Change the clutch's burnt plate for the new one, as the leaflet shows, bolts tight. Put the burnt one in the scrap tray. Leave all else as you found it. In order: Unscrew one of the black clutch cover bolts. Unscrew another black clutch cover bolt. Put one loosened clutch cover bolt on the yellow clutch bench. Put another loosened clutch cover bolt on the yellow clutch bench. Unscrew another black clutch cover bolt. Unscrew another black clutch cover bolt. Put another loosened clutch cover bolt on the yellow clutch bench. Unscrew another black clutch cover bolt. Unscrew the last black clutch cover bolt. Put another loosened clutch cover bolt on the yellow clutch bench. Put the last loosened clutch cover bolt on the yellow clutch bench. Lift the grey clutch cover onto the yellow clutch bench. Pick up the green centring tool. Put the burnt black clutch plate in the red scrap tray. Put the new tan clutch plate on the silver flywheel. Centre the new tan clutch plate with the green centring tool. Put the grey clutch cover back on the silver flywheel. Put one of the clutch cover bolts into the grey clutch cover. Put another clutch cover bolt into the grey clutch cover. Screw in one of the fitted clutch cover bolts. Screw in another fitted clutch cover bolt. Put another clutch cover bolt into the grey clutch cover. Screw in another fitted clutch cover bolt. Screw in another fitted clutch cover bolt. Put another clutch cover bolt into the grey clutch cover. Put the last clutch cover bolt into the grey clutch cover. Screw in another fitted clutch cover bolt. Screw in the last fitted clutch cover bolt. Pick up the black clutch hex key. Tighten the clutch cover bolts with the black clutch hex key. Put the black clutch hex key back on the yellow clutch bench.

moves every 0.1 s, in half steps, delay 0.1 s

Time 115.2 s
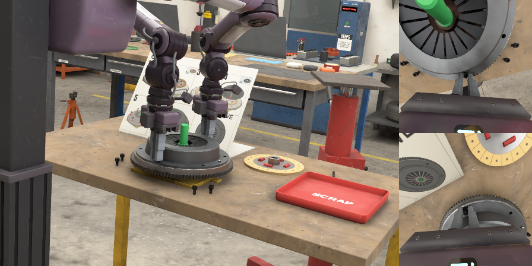C514 R515609657500600500574500433012e533503594 L482609605500600500574500433010e437510654

R493498500499392498500 L503500498499392498500
R492500499499400498510 L503500498500400500510e493520500
R494500499500424500508 L502500499500424500500e498502501
R496500498500456500500 L500500500499456498500e504484502
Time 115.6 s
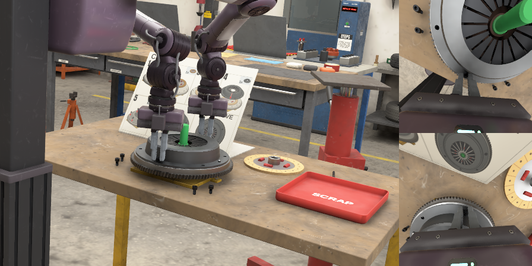C514 R514609657500600500600500505012e531498597 L483608604500600500600500505010e436514653

R499500498500494500500 L497500500500494500500
R500498497500528500500 L497498500500528500500
R502498499500564500500 L496498498500564500500
R502498499500592500500e502522496 L493498500500590500500
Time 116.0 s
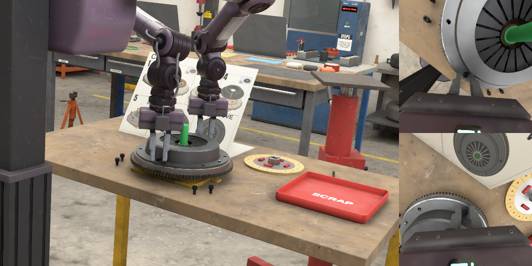C514 R514609657500600500600500507020e531498596 L484609605500600500600500507020e437511653

R503498498500606500500 L492498499500606500500
R502496496500610500500 L493498500500612500500
R503498493500608500500 L494498502500608500500
R501498494500600500480 L495498503500598500480e503482500
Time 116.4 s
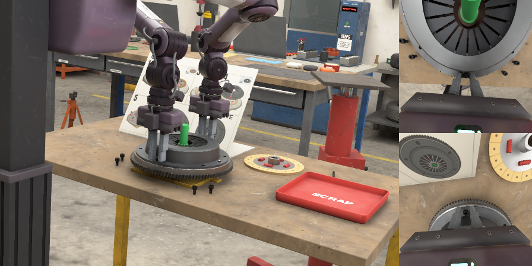C514 R515609657500600500576500435020e533504594 L482609605500600500576500435020e440504652

R501498494499576498500 L495500503500574500500e495496506
R499500498499544498500 L494500502500546500500e492514506
R497500500500506500500 L496498501500508500500
R496500501500472500500 L499498498499470498500
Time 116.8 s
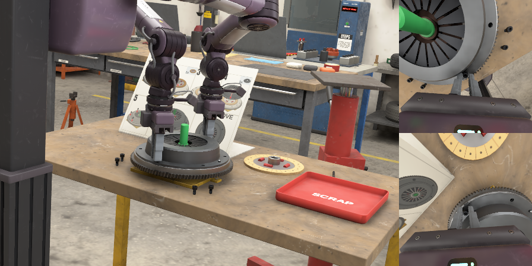C514 R516609656500600500528500404012e534508592 L482609606500600500528500404012e439503653

R494500502500436500500 L499498496500436500500
R494500502502408499500 L501498494500410500500
R492500503502392499500 L502498496499394498500e490528503
R491500501500388500500e485468520 L502498496499388498500
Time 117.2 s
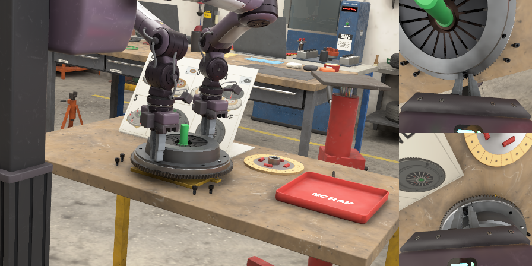C514 R515608657500600500574500433012e533503594 L482609605500600500574500433012e437509654

R492500499500392500500 L503498498500392500500
R493500497500400500510 L503498498500400500510e491520501
R495500496499426498508 L502498499499424498508
R498500497499456498500 L500498500500454500500e501492502
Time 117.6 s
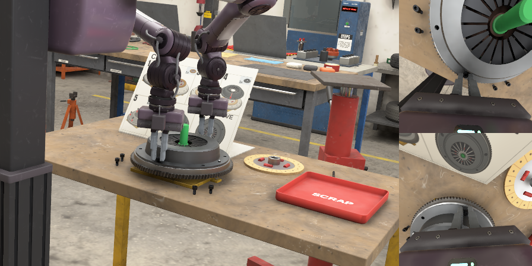C514 R514608657500600500600500505012e531497597 L483608604500600500600500505012e435514653

R498500497500492500500 L497500500500494500500e510472500
R498496501501528502500 L497500500500530500500e510472500
R502498499500564500500 L495498496500564500500
R503498498500592500500 L493498497500590500500e504480502
